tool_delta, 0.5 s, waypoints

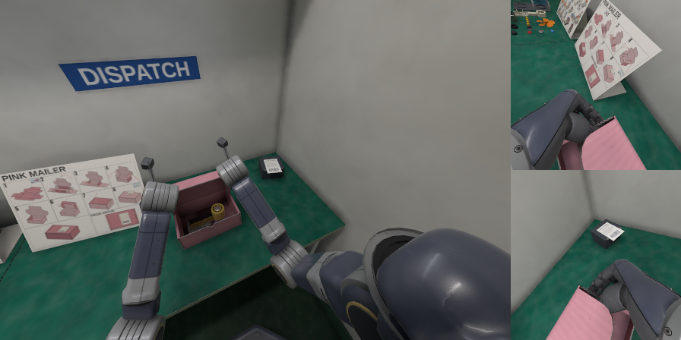R -113 473 491, -62 71 33, 70 32 64, 1, tips 16 37 124, 21 52 125, 4 53 125, -13 51 122, -27 50 109. L -312 474 387, 7 70 71, 92 -32 22, 1, tips 16 -36 124, 21 -51 126, 4 -52 125, -12 -52 121, -27 -49 109. Base. Camera 1455, 0 65 76, 100 0 0

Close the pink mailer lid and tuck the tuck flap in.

R474493504494536511499t501519493i499492497m501495498r500497499l500500500 L474504503504534490499t501480493i500507497m500505498r500502499l500501500 B500500500
